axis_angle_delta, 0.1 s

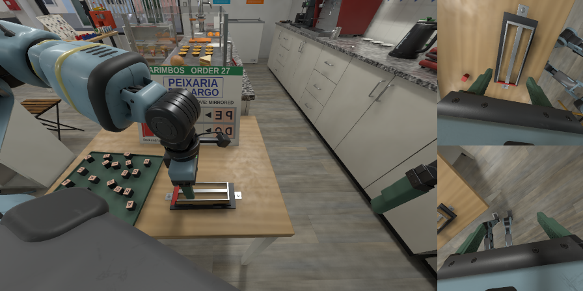R 400 -220 214, 0 0 -100, 0 -100 0, 110. L 373 183 94, 1 0 -100, -91 -41 -1, 73. Base. Camera 211 33 440, 64 29 -71, 41 -91 0

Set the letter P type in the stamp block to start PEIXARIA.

right position: 0.0 0.0 0.0
left position: 0.0 0.0 0.0
base: -0.3 -0.3 0.1
